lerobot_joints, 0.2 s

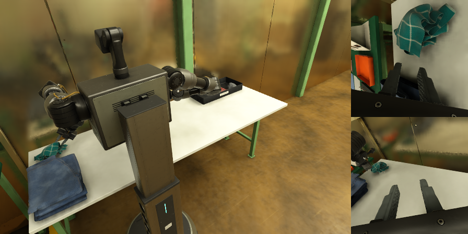R joints 5 67 -45 144 5 -31 -126, 411 -207 294, 73 59 -35, 60 -80 -10, 38. L joints 88 4 -147 80 -73 -18 -29, 579 346 131, 29 67 -69, -28 -63 -73, 30. Torso joints 876. Base. Camera -792 282 964, 71 -45 -54, -58 -81 -7
{"right_j1.pos": 4.7, "right_j2.pos": 66.6, "right_j3.pos": -45.3, "right_j4.pos": 143.9, "right_j5.pos": 4.8, "right_j6.pos": -31.2, "right_j7.pos": -125.6, "right_grip.pos": 34, "left_j1.pos": 88.2, "left_j2.pos": 4.2, "left_j3.pos": -147.4, "left_j4.pos": 80.1, "left_j5.pos": -72.8, "left_j6.pos": -18.4, "left_j7.pos": -29.0, "left_grip.pos": 27, "t1.pos": 876.1, "forward.pos": 0.0, "left.pos": 0.0, "turn_left.pos": 0.0}

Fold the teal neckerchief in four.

{"right_j1.pos": 4.9, "right_j2.pos": 66.6, "right_j3.pos": -45.4, "right_j4.pos": 143.9, "right_j5.pos": 4.6, "right_j6.pos": -31.4, "right_j7.pos": -125.5, "right_grip.pos": 34, "left_j1.pos": 83.1, "left_j2.pos": 5.3, "left_j3.pos": -144.6, "left_j4.pos": 72.1, "left_j5.pos": -72.8, "left_j6.pos": -21.0, "left_j7.pos": -34.0, "left_grip.pos": 27, "t1.pos": 875.5, "forward.pos": 0.1, "left.pos": 0.0, "turn_left.pos": 0.0}
